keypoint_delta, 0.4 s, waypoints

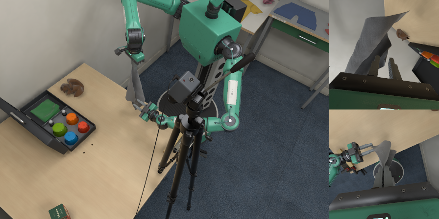R -59 1002 987, 0 100 1, -64 0 77, 2. L -36 1236 918, -74 11 67, -55 47 -69, 23. Base. Camera 1418, 9 81 58, 99 -11 0

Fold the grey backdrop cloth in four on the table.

R500500500497500503503500496 L499500501499500500499500501 B500500500
